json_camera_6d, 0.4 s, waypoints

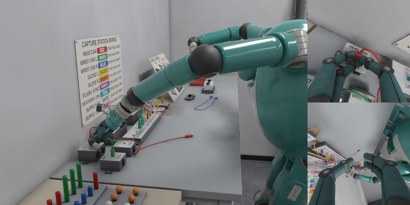R 215 -140 1684, -4 83 -56, 91 -20 -36, 23, tips 0 -21 145, 12 19 147, -12 19 147. L -218 132 1186, -69 65 32, -7 -49 87, 0, tips 0 10 144, 12 -15 147, -12 5 143. Base. Camera 1275, -3 -97 -24
{"right": {"position": [0.215, -0.140, 1.684], "rotation": [0.408, 0.529, 0.744, 0.912, -0.196, -0.360], "gripper": 0.023, "thumb": [0.000, -0.021, 0.145], "index": [0.012, 0.019, 0.147], "middle": [-0.012, 0.019, 0.147]}, "left": {"position": [-0.218, 0.132, 1.186], "rotation": [-0.724, -0.576, -0.380, -0.067, -0.489, 0.870], "gripper": 0.000, "thumb": [0.000, 0.010, 0.144], "index": [0.012, -0.015, 0.147], "middle": [-0.012, 0.005, 0.143]}, "base": [0.000, 0.000, 0.000]}

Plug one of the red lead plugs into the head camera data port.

{"right": {"position": [0.214, -0.140, 1.684], "rotation": [0.408, 0.528, 0.744, 0.912, -0.197, -0.361], "gripper": 0.023, "thumb": [0.000, -0.020, 0.145], "index": [0.012, 0.019, 0.147], "middle": [-0.012, 0.020, 0.147]}, "left": {"position": [-0.217, 0.147, 1.188], "rotation": [-0.734, -0.566, -0.376, -0.071, -0.486, 0.871], "gripper": 0.000, "thumb": [0.000, -0.011, 0.132], "index": [0.012, 0.007, 0.138], "middle": [-0.012, 0.017, 0.137]}, "base": [0.000, 0.000, 0.000]}
